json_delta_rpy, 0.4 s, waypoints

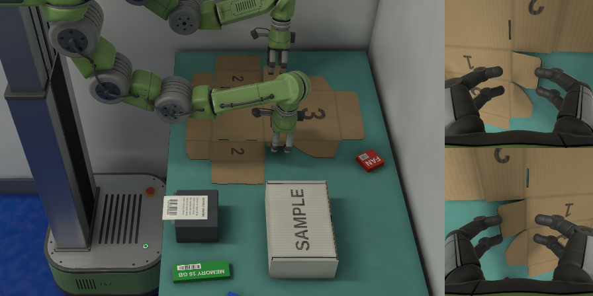R 587 -155 52, -5 23 -97, 4 97 23, 48, tips 18 -32 131, 18 32 131, -18 32 131, -18 -36 131. L 596 142 51, -6 -22 -97, 3 97 -23, 47, tips 18 31 130, 18 -32 130, -18 -32 130, -18 37 131. Base. Camera 411 -1394 1355, 1 68 -74, 100 -1 0

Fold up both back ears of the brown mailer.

{"right": {"position": {"x": 0.1, "y": 40.4, "z": 17.8}, "rotation": {"roll": 4.4, "pitch": 3.0, "yaw": 1.4}, "thumb": {"thumb_x": 0.0, "thumb_y": 0.0, "thumb_z": -0.5}, "index": {"index_x": 0.0, "index_y": -0.5, "index_z": -0.2}, "middle": {"middle_x": 0.0, "middle_y": -0.5, "middle_z": -0.2}, "ring": {"ring_x": 0.0, "ring_y": 7.7, "ring_z": -1.1}}, "left": {"position": {"x": -2.3, "y": -39.9, "z": 18.0}, "rotation": {"roll": -4.4, "pitch": 3.6, "yaw": -1.5}, "grip": 0.38, "thumb": {"thumb_x": 0.0, "thumb_y": 1.0, "thumb_z": 0.0}, "index": {"index_x": 0.0, "index_y": 0.5, "index_z": -0.3}, "middle": {"middle_x": 0.0, "middle_y": 0.5, "middle_z": -0.3}, "ring": {"ring_x": 0.0, "ring_y": -11.6, "ring_z": -1.5}}, "base": {"forward": -0.1, "left": -0.1, "turn_left": 0.0}}
